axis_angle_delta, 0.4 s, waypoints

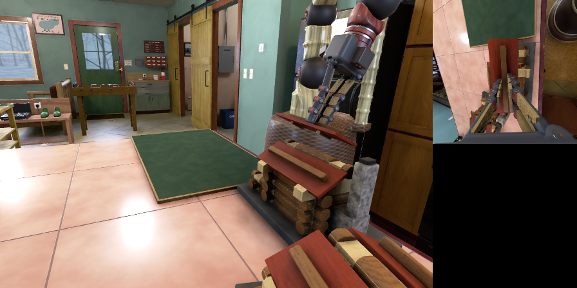R 518 264 216, 40 -17 -90, -83 34 -44, 12. Camera 1075 524 331, -66 -69 -30, -73 68 1

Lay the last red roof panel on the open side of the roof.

position: 0.3 6.8 -3.1; rotation: -0.26 -0.97 0.02 4.0; gripper: 0.0
